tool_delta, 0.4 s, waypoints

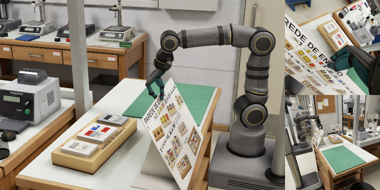R 62 537 1292, 36 93 -10, -89 37 27, 0, tips 13 34 104, 17 45 105, 3 45 105. Base. Camera 793, 0 38 93, 100 0 0

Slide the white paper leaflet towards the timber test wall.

R500509493t501511496i500492497m500496498 B500500500
